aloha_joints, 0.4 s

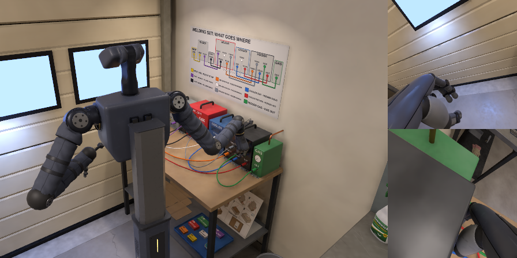R joints -19 31 68 78 16 -101 114, 104 -722 939, 42 -6 -91, -91 -3 -42, 8, tips 13 35 124, 24 57 126, 7 59 125, -10 43 56, -22 42 51. L joints -26 40 -37 143 -29 -83 85, 290 202 987, 16 -11 -98, -87 -49 -9, 23, tips 15 -28 124, 23 -66 125, 6 -66 125, -10 -40 66, -21 -39 59. Torso joints 885. Base. Camera -1168 475 1938, 75 -50 -44, -54 -84 3
[-0.450, 0.692, -0.644, 2.500, -0.504, -1.450, 1.480, 0.24, 0.015, -0.028, 0.124, 0.023, -0.066, 0.125, 0.006, -0.066, 0.125, -0.010, -0.040, 0.066, -0.021, -0.039, 0.059, -0.326, 0.548, 1.193, 1.358, 0.284, -1.767, 1.995, 0.09, 0.013, 0.035, 0.124, 0.024, 0.057, 0.126, 0.007, 0.059, 0.125, -0.010, 0.043, 0.056, -0.022, 0.042, 0.051, 0.885, 0.000, 0.000, 0.000]

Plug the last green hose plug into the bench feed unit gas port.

[-0.440, 0.679, -0.652, 2.498, -0.510, -1.461, 1.469, 0.25, 0.015, -0.028, 0.124, 0.023, -0.066, 0.125, 0.006, -0.066, 0.125, -0.010, -0.040, 0.066, -0.022, -0.039, 0.059, -0.301, 0.596, 1.182, 1.284, 0.280, -1.736, 1.985, 0.00, 0.021, 0.072, 0.105, 0.019, 0.034, 0.115, 0.005, 0.043, 0.116, -0.010, 0.043, 0.056, -0.021, 0.041, 0.051, 0.885, 0.000, 0.000, 0.000]
